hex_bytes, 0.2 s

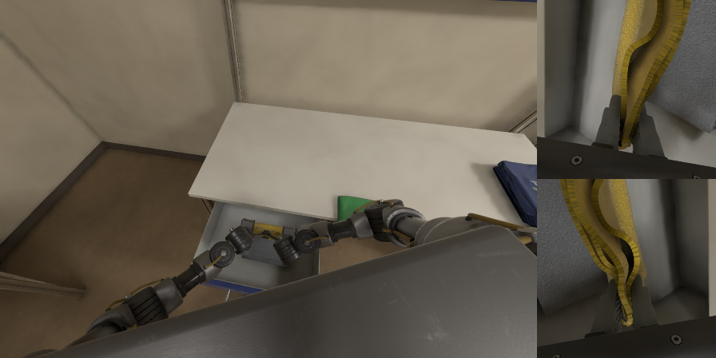R 80 831 286, 9 86 50, 16 -50 85, 12. L -79 831 317, 9 87 49, -16 50 -85, 13. Base. Head -14 54. Camera 1603, 0 81 58, 100 0 0

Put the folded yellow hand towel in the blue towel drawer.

7FE73A82681C7FD7FBEB48028C9831800800800EA6800800800800800
